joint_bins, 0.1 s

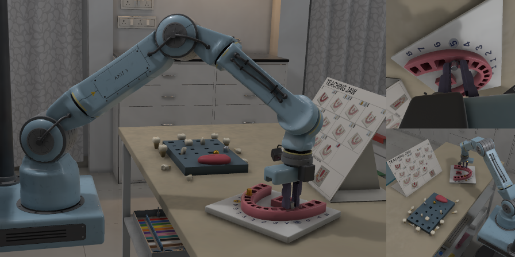R joints 21 46 -13 80 -6 64 19, 587 -292 57, 0 -1 -100, -96 -29 1, 17. Torso joints 522. Base. Camera 41 -1372 494, 26 94 -23, 96 -26 3

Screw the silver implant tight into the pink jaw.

128 128 127 128 129 128 130 34 128 128 128 128
